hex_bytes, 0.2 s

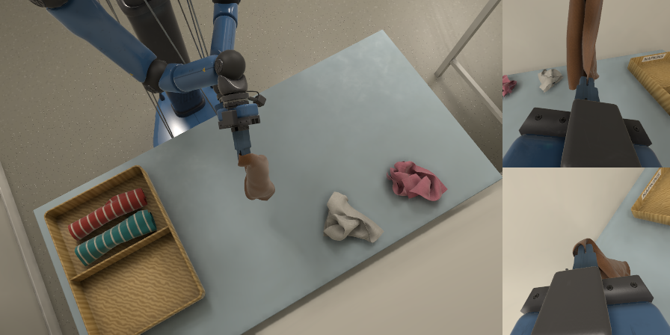R -57 908 331, 13 42 -90, -85 52 12, 2. L -71 1063 438, 31 23 -92, -94 24 -25, 2. Base. Camera 1318, -4 95 31, 100 4 0

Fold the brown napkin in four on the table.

8088DB83581178995BFA47D07837827D679998CFF3800800800
